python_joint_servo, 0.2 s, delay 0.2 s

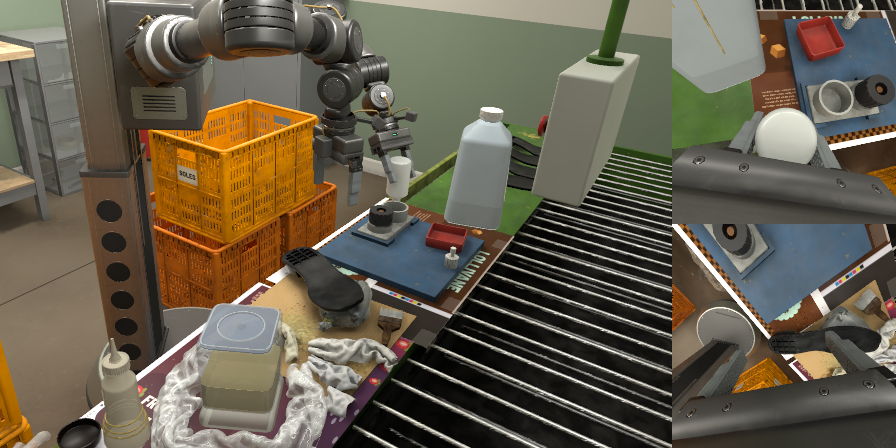R joints 124 56 -126 126 -74 10 126, 417 -383 987, 0 0 -100, 48 -87 0, 110. L joints 93 2 -116 76 -32 -2 109, 627 -90 896, 30 -49 -82, -85 -52 0, 57. Torso joints 732. Base. Camera 292 -1412 1438, 11 88 -46, 99 -10 5
right.servo_j([2.159, 0.981, -2.202, 2.192, -1.284, 0.183, 2.201])
right.gripper.move(0.110)
left.servo_j([1.620, 0.033, -2.027, 1.330, -0.557, -0.039, 1.899])
left.gripper.move(0.057)
torso.move(0.732)
base.move(0.000, 0.000, 0.000)

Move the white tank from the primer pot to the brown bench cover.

right.servo_j([2.068, 0.770, -2.158, 2.019, -1.214, 0.219, 2.249])
right.gripper.move(0.075)
left.servo_j([1.585, 0.028, -2.038, 1.307, -0.537, -0.051, 1.876])
left.gripper.move(0.052)
torso.move(0.735)
